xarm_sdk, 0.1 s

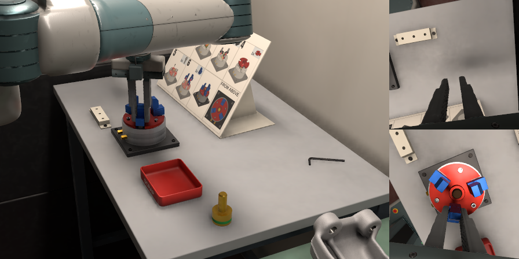R 500 119 94, 0 0 -100, 74 -67 1, 22. L 621 405 146, 0 0 -100, 24 97 0, 22. Base. Camera -137 -960 735, 53 70 -48, 80 -60 1
right.set_servo_cartesian([499.7, 119.1, 93.9, 179.7, 0.1, 47.8])
right.set_gripper_position(149)
left.set_servo_cartesian([620.8, 405.0, 145.6, 180.0, 0.1, 166.4])
left.set_gripper_position(147)
base.move(0.0, 0.0, 0.0)

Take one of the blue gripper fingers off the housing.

right.set_servo_cartesian([499.6, 119.1, 97.9, 179.6, 0.1, 47.8])
right.set_gripper_position(0)
left.set_servo_cartesian([620.8, 404.8, 145.7, 179.9, 0.2, 166.4])
base.move(0.2, 0.1, 0.0)
